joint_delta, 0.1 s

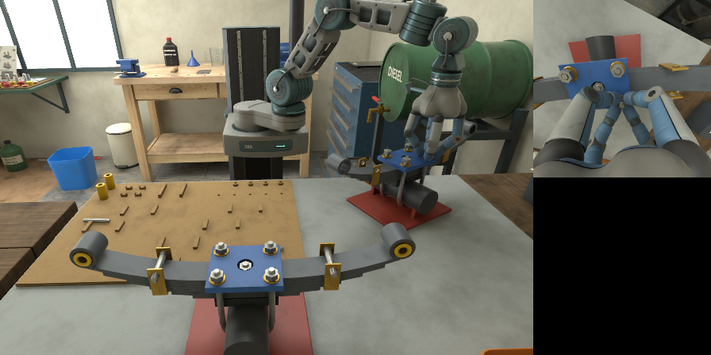R joints -47 2 29 77 0 73 -22, 486 439 165, 0 0 -100, 39 92 0, 13, tips 0 -16 157, 16 0 156, 0 16 156, -16 0 157. Torso joints 592. Base. Camera 1216 36 487, -89 1 -46, 2 100 -2

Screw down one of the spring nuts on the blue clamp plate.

R469541499500503501757488t500508496i487500493m500488493r516500492 B500500500
